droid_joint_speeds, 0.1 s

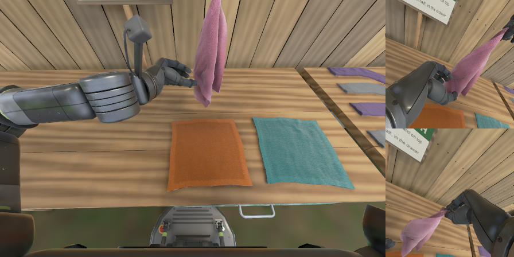R joints 131 20 -78 83 68 -100 66, 563 -75 1210, 24 -4 -97, 95 -17 25, 0, tips 16 44 124, 22 53 126, 7 44 123, -13 47 122, -27 49 109. L joints 96 42 -74 136 35 -75 143, 477 8 1040, 35 -81 -47, -92 -40 0, 37, tips 15 -21 124, 21 -73 125, 4 -73 125, -13 -74 122, -28 -76 109. Torso joints 192. Base. Head 0 47. Camera 146 1 1263, 56 0 -83, 0 -100 0

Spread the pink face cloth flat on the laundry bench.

[0.00, -0.04, -0.03, -0.08, -0.01, -0.03, 0.02, 1.00, 0.000, 0.000, 0.000, 0.000, 0.000, 0.000, 0.000, 0.000, 0.000, 0.000, 0.000, 0.000, 0.000, 0.000, 0.000, -0.03, 0.05, 0.02, 0.04, 0.00, 0.01, -0.01, 0.61, 0.000, 0.000, 0.000, 0.000, 0.000, 0.000, 0.000, 0.000, 0.000, 0.000, 0.000, 0.000, 0.000, 0.000, 0.000, 0.003, 0.000, 0.000, 0.00, 0.00, 0.00]
